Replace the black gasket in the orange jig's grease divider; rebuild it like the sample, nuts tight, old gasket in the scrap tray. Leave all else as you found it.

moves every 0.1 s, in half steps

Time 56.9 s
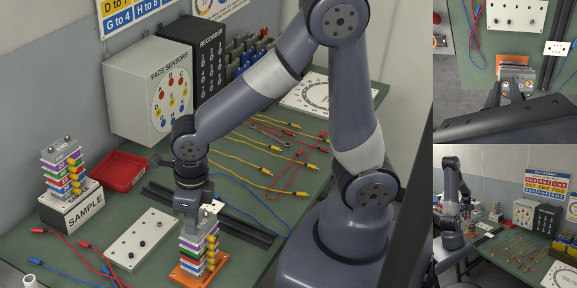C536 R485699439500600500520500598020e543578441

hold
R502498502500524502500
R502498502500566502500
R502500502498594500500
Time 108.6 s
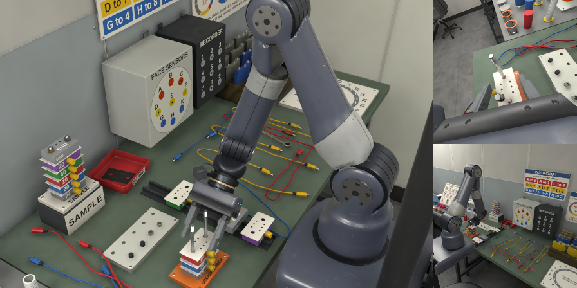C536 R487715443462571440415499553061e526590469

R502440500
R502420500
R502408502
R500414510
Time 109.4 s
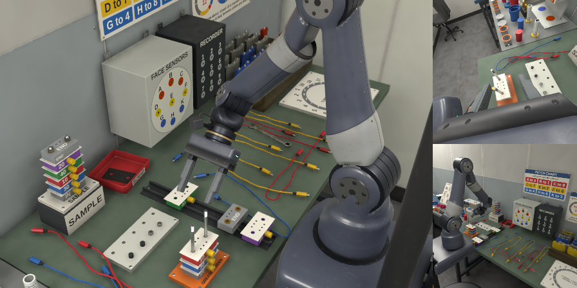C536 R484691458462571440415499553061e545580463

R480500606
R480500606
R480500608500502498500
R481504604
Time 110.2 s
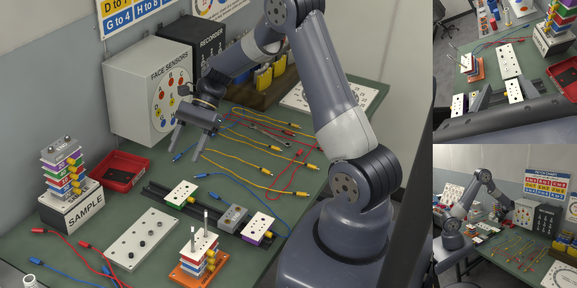C536 R476700500462571440416501554061e534596490

R498598512
R500590502
R500566498
R502540498
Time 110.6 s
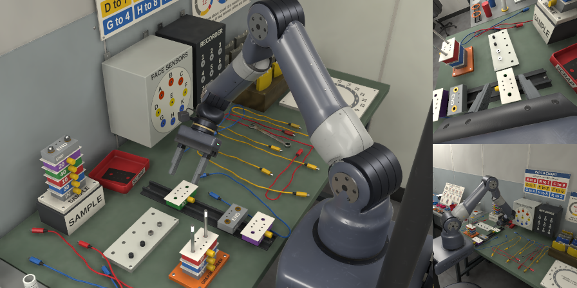C536 R476719502462571440416500554061e527608499

R502518498
hold
hold
hold
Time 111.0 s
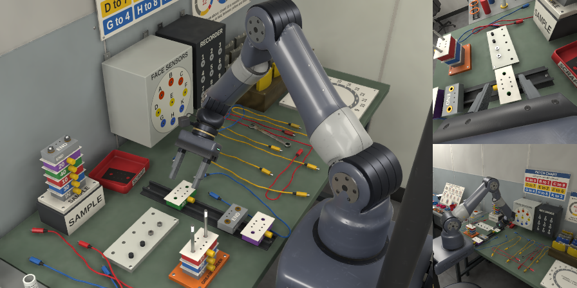C536 R476722501462571440416500554061e527609500

R500508500
R500518500
R502524500
R502526498
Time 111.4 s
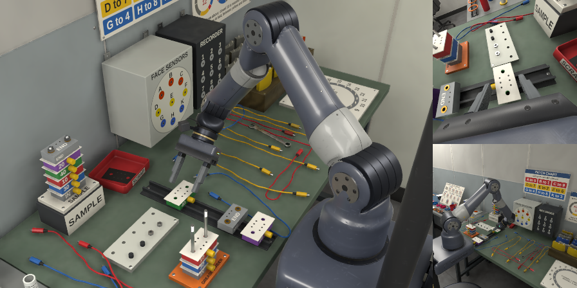C536 R476726502462571440416500554061e526611501

R502524498
R500520498
hold
R502502500
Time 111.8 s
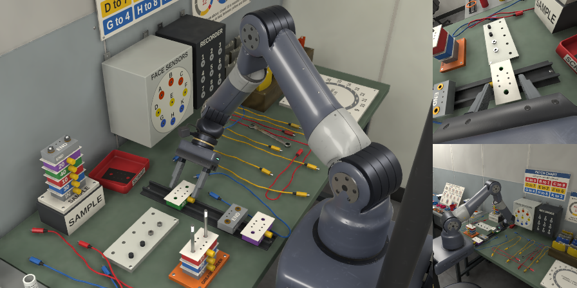C536 R476729501462571440416500554061e524614503

hold
hold
R500498498500500500474
hold
hold
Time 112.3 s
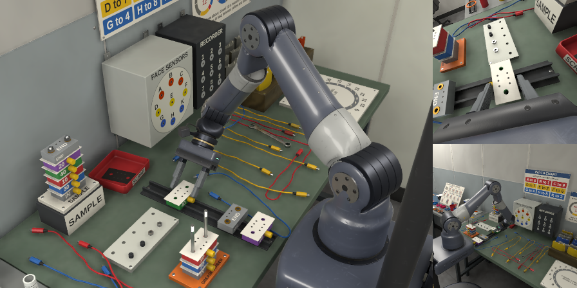C536 R476729501462571440416500554051e524614503

hold
hold
hold
hold
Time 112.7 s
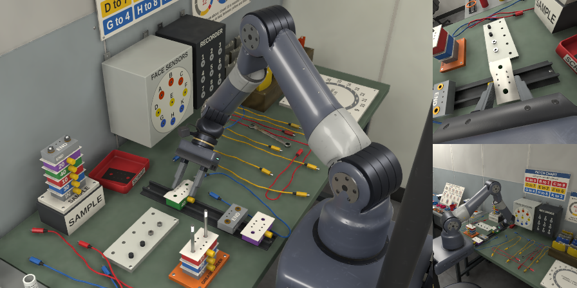C536 R476729501462571440416500554044e524614503

hold
hold
hold
hold
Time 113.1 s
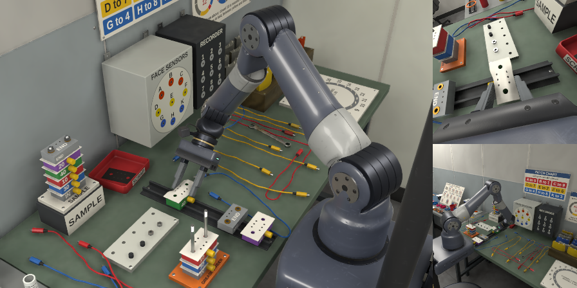C536 R476729501462571440416500554044e524614503

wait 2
R502486498
R502470498
R502444500
R502420500
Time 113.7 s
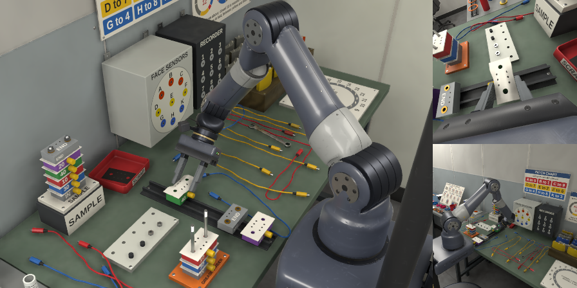C536 R476723501462571441416500554044e526610500

R502402500
R503394496
R504394489
R507400475
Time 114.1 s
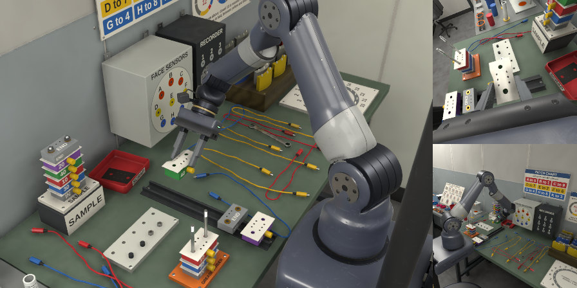C536 R476701501462571441416500554044e534597490

R514422448
R521444422
R524470405
R525490401
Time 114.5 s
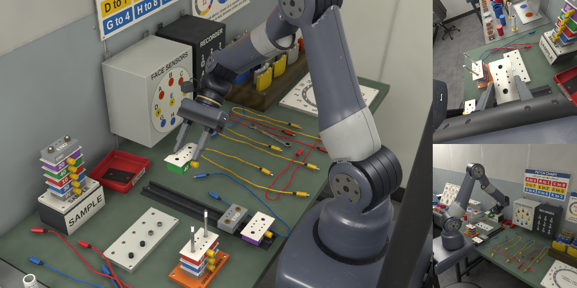C536 R479689488462571441416500554044e541586477

R527498397
R527498399500498502500
R527498399
R524498403
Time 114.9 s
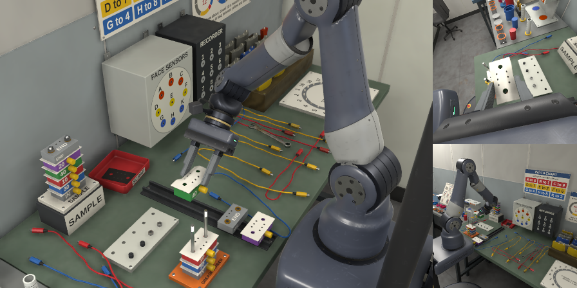C536 R485689463462571441415499553044e546579464

R523500411
R520502426
R512508456
R508512479
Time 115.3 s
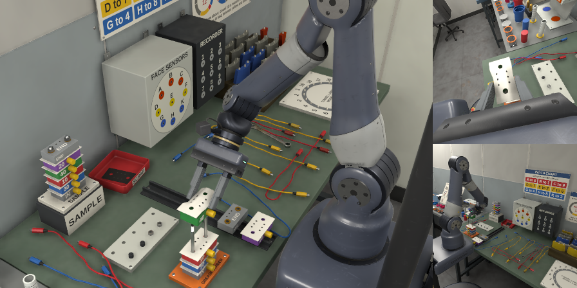C536 R489690447462571441415499553044e550577457

R503510494
hold
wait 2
R502498500
hold
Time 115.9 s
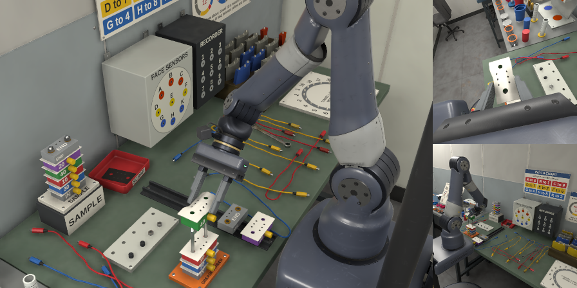C536 R489691446462571440415500553044e549577457

R502500500
R500502500
R500506500
R500508500
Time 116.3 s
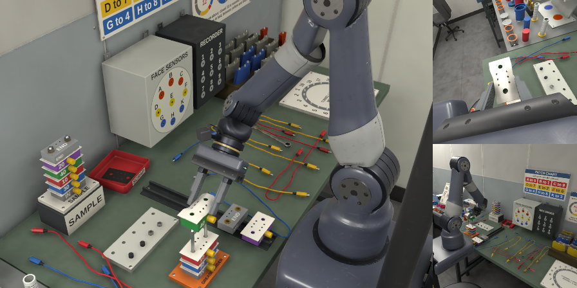C536 R489692446462571440415500553044e548578458

R502506502498500500500
hold
hold
hold
R502506500
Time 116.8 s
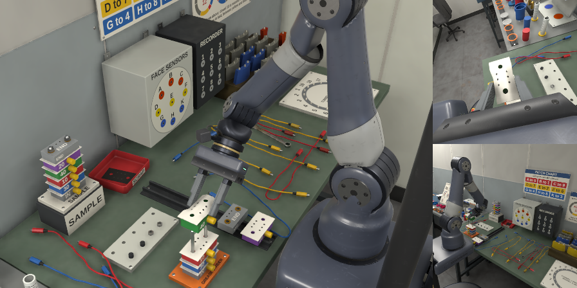C536 R489693446462571440415500553044e547578459

R502514500
R502518500
R502516500
R502510500
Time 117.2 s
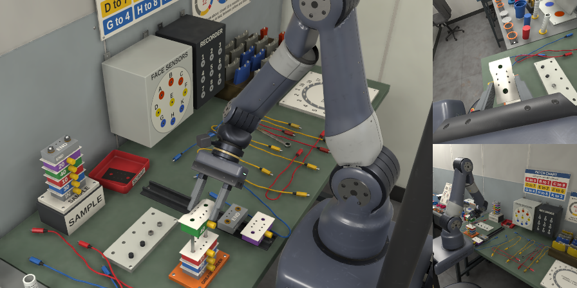C536 R489697446462570440415500553044e543579461

R502504500
hold
hold
R502504498500502500500
R503504496
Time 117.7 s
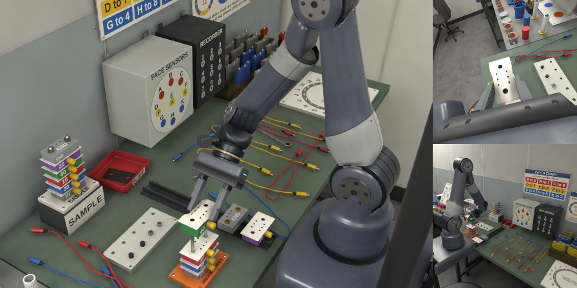C536 R489696446462570440416500554044e543579461

R500504500500498498500
R501504506500494498500
R501500504
R502498500502502500500
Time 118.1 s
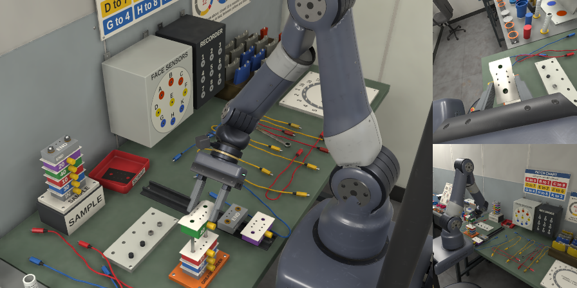C536 R489697446463571439415500552044e542580462

hold
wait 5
R502498502
hold
hold
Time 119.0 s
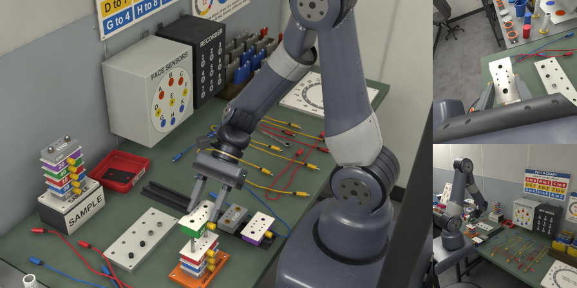C536 R489697446463571440415500553044e543580461

R502510502
R502524502
R502540502
R502552500
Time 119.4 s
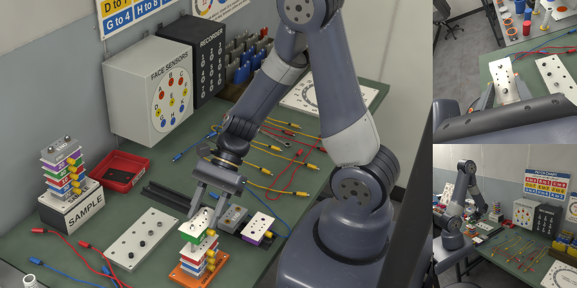C536 R489704446463571440415500553044e538582464

R504552501
R504540501
R502528502
R502518502
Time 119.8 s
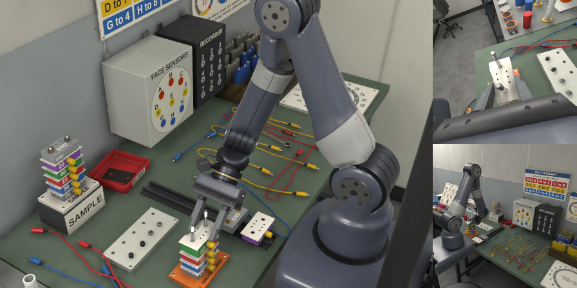C536 R489712446463571440415500553044e529588470

hold
hold
R502502500500500500517
hold
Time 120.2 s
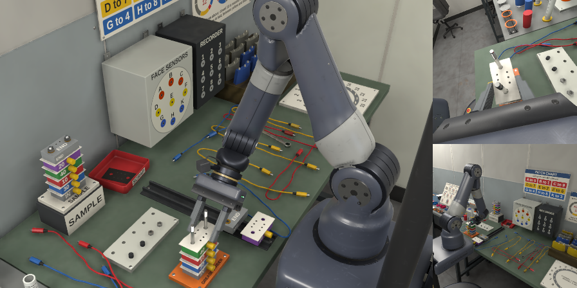C536 R489713446463571440415500553052e528589471

hold
hold
hold
hold
R502488500
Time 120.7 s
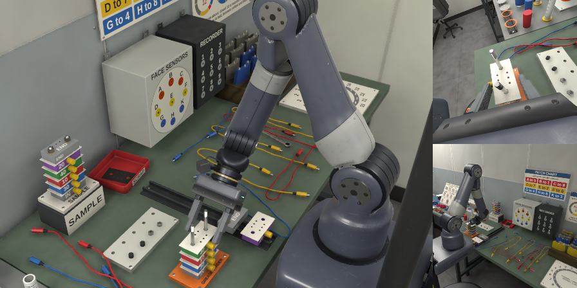C536 R489713446463571440415500553061e528589471

R502472500
R502446500
R502426500
R506416501
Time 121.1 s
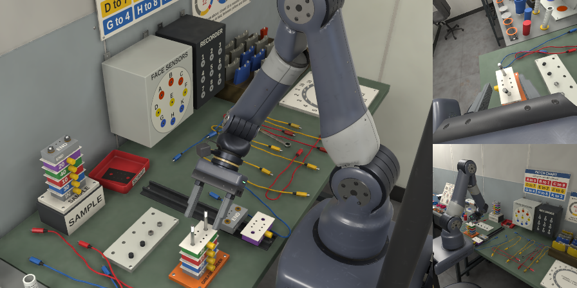C536 R489700446463571440415500553061e538582464

R511422506
R534450525
R557480541
R574496552
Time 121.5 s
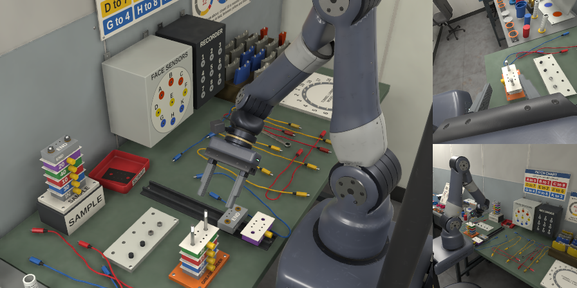C536 R498691453463571440415500553061e552577459

R583500558500502500500
R585504559
R583510558
R577530555
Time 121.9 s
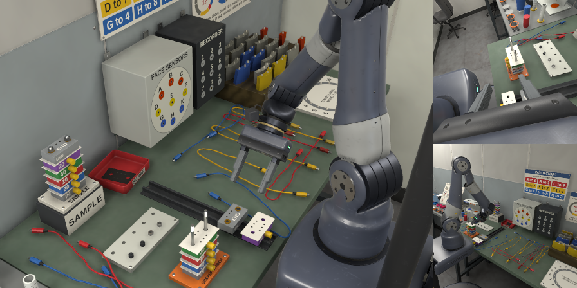C536 R514692464461571441416500554061e559577463

R565552547
R543576530
R524594515
R509594504
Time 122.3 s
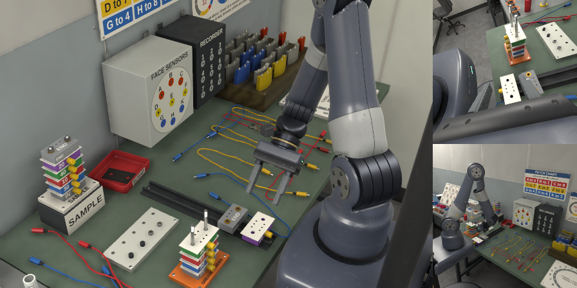C536 R524707471462570440416500554061e555585484

R502584500
R500560500
R500536500
R502516500
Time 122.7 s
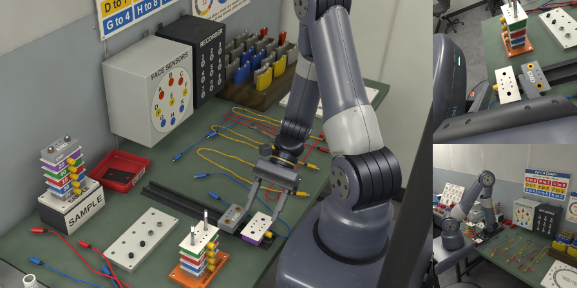C536 R524721471462571440416500554061e550595498

hold
hold
hold
hold
R500510500
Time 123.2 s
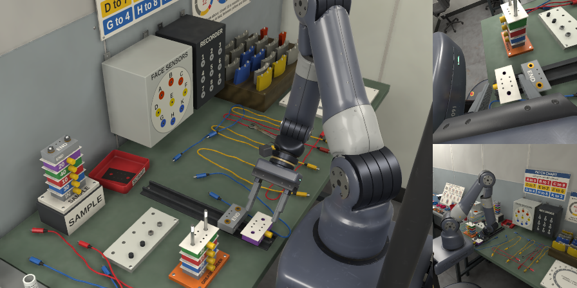C536 R525722471462571441416500554061e550596498

R498520500
R498524500
R500526500
R502524498
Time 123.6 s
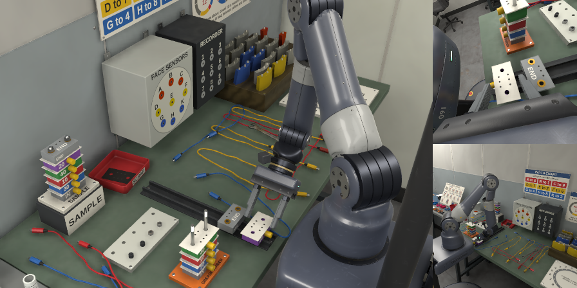C536 R524727471462571440416500554061e548600503

R502520498
R500512500
hold
hold
hold
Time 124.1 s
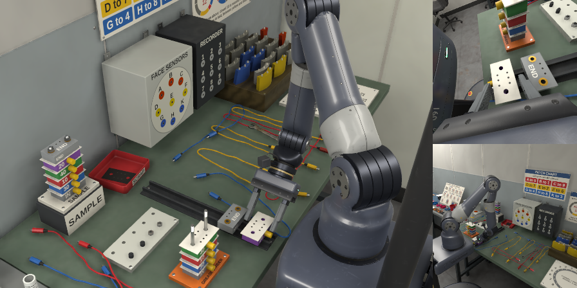C536 R524729471462571440416500554061e547603506

R500498500500500500474
hold
hold
hold
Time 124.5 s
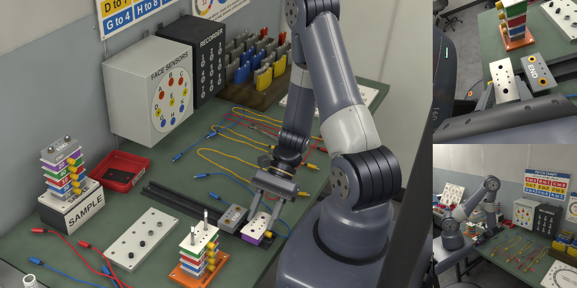C536 R524729471462571440416500554044e547603505

hold
hold
hold
hold
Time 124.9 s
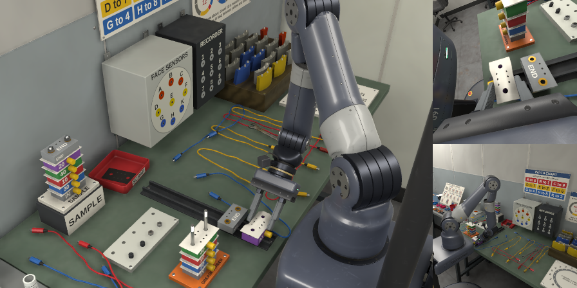C536 R524729471462571441416500554044e547603505

hold
hold
hold
hold
R502492498
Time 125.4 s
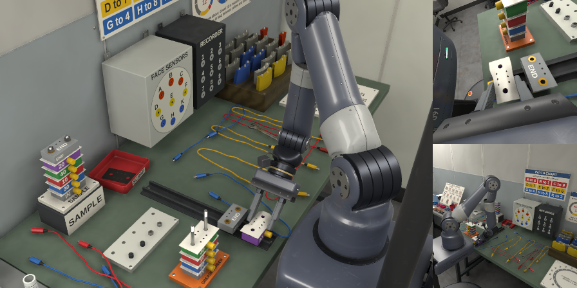C536 R524729471462571441416500554044e547603505

R502482498
R500460498
R500434500
R502412498
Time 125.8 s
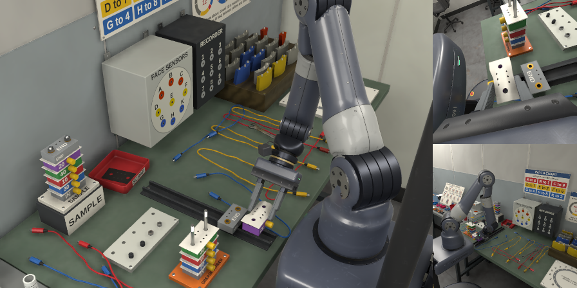C536 R524718471462571441416500554044e550595497

R502402498
R497400495
R491400492
R475410481
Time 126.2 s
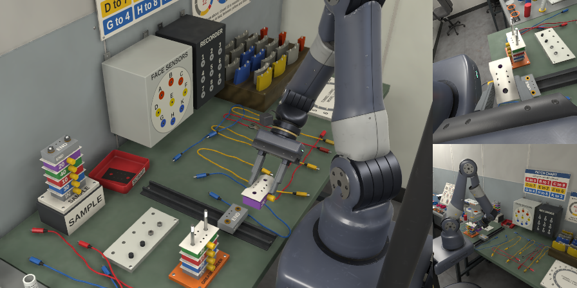C536 R524699471462571441416500554044e559580474

R450432464
R430456452
R421478445
R415492441
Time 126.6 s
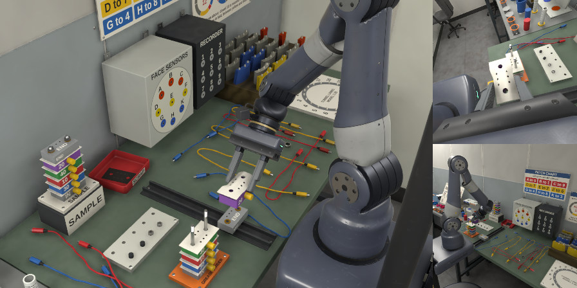C536 R507688459463571441415500553044e559576459

R415498441
R422500447498500502500
R435502455
R451506466500500502500
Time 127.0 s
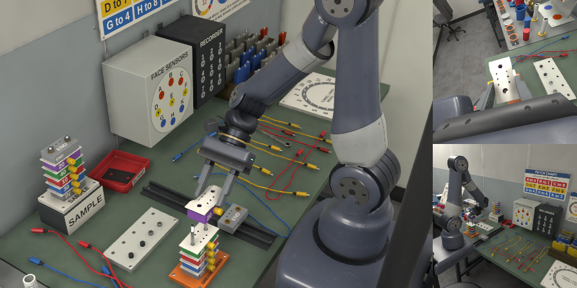C536 R492689448463571440415501553044e552576456

R473514483
R489514496
hold
hold
R502500500
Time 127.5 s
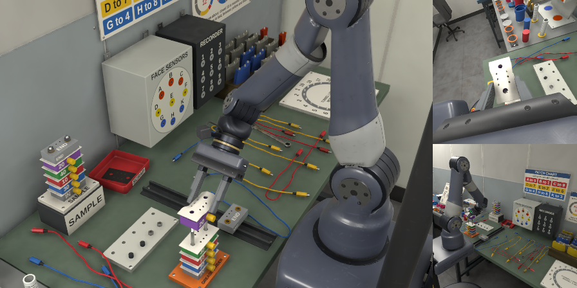C536 R489691446462571440415500553044e549577457

R502500500
R502502500
R502504500
R502506500
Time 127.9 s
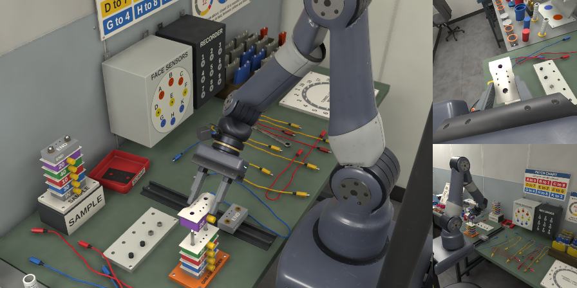C536 R489692446462571440415500553044e548578458

R502506502
R500504502
R500502500
hold
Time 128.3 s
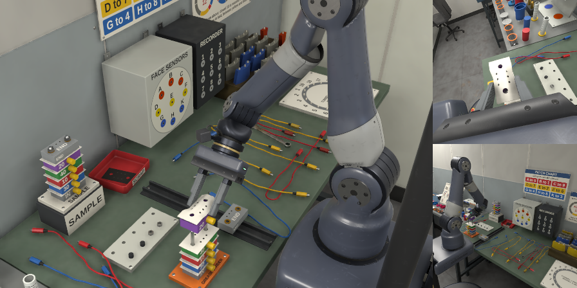C536 R489693446462571440415500553044e547578458

hold
hold
R502506500
R502514500
R500518500
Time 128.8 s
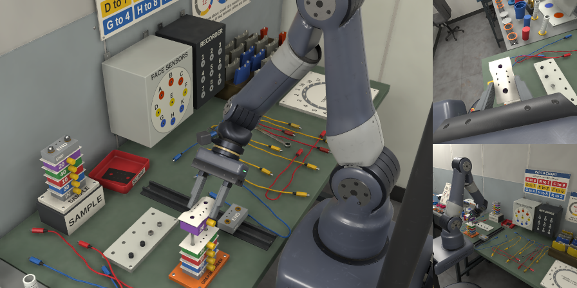C536 R489695446462571440415500553044e545579459

R502518500
R502510500
hold
hold
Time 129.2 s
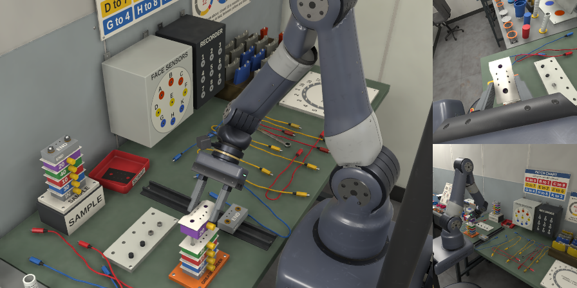C536 R489697446462571440415500553044e543580461

hold
R500510500
R500524500
R502534500
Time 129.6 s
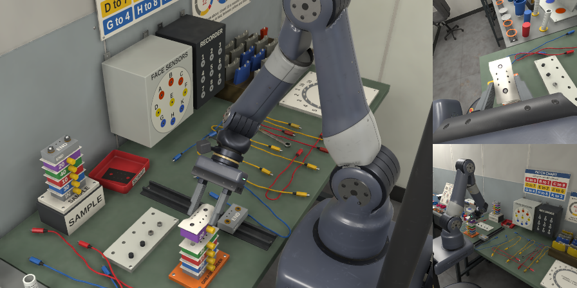C536 R489700446462571440415500553044e540581463

R502538500
R502532500
R502518500
R502508500
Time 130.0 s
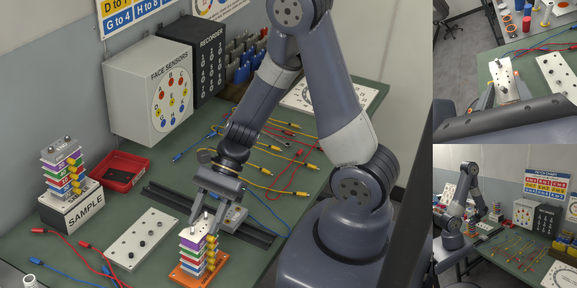C536 R489707446462571440415500553044e534585467

hold
hold
R500502500500500500517
hold
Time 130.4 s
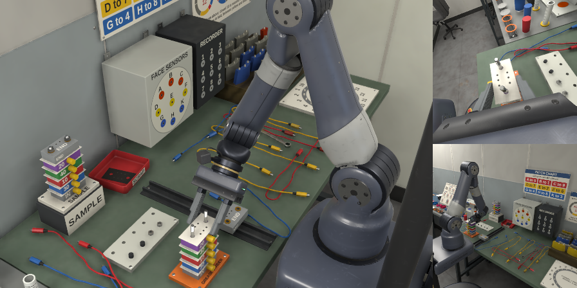C536 R489707446462571440415500553054e534585467

hold
R502498500
hold
hold
R502488500
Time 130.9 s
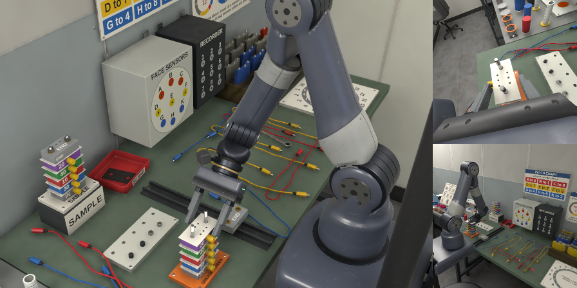C536 R489707446462571440415500553061e533585467

R502472500
R502448498
R504432503
R511438516
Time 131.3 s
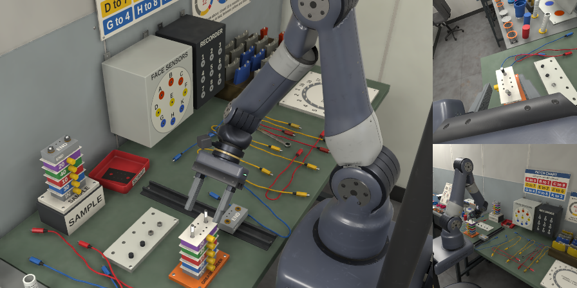C536 R490695447462571440415500553061e543580461

R520454534
R534476559
R545494577
R549504584
